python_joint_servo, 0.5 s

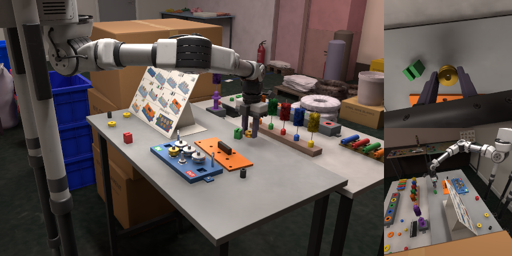R joints 56 95 -109 84 -83 72 19, 793 -161 49, 0 0 -100, 12 -99 0, 35. Torso joints 681. Base. Camera -27 -1035 550, 50 78 -38, 84 -55 0
arm.servo_j([0.977, 1.658, -1.902, 1.467, -1.448, 1.253, 0.334])
arm.gripper.move(0.035)
torso.move(0.681)
base.move(0.000, 0.000, 0.000)

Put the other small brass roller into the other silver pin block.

arm.servo_j([1.264, 1.764, -1.878, 1.912, -1.482, 1.223, 0.479])
arm.gripper.move(0.025)
